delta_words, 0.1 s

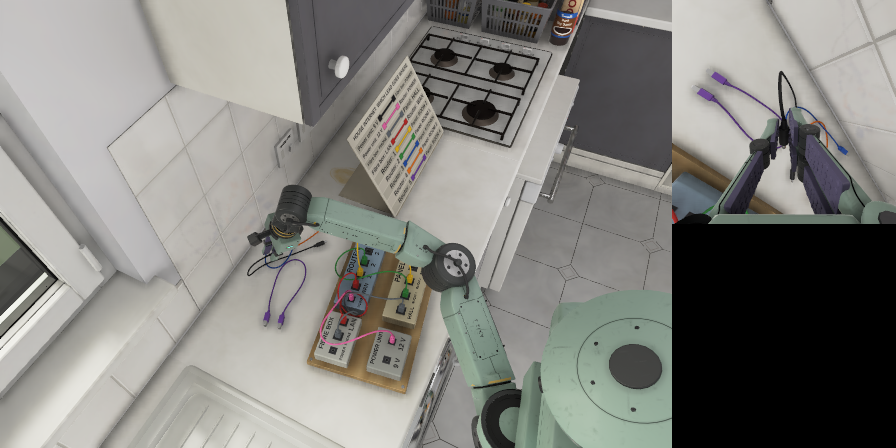R -221 1041 729, -34 93 17, -41 -31 86, 11. Base. Camera 1197, -5 79 61, 100 6 0

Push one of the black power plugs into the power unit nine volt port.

R left 27 up 33 near 22 tipaway 1 tipleft 8 close 11 B500500500
